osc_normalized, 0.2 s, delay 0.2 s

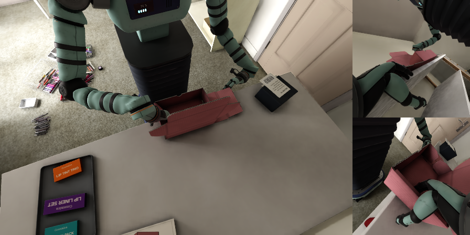R 385 -111 824, -1 -25 -97, 4 97 -25, 61, tips 13 2 104, 18 76 105, 4 77 105. L 319 267 753, 34 -76 -56, -23 51 -83, 61, tips 13 -2 104, 18 -76 106, 3 -76 105. Base. Camera 656 -141 1473, -38 15 -91, 36 93 0

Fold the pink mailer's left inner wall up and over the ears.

[0.000, 0.000, 0.000, 0.000, 0.000, 0.000, -0.55, 0.000, 0.000, 0.000, 0.000, 0.000, 0.000, 0.000, 0.000, 0.000, 0.033, -0.025, 0.153, 0.020, 0.003, -0.064, -0.53, 0.000, 0.000, 0.000, 0.000, 0.000, 0.000, 0.006, 0.000, 0.006, 0.000, 0.000, 0.000]
